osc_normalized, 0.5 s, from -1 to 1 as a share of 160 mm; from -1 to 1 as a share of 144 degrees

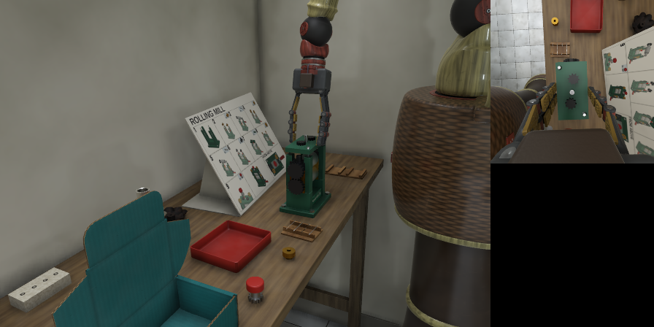R 397 171 198, -2 25 -97, 100 3 -1, 67. Camera -4 1128 490, 50 -80 -33, -85 -52 -5

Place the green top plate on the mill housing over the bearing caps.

[-0.001, -0.004, -0.052, 0.000, 0.000, 0.000, 0.16]
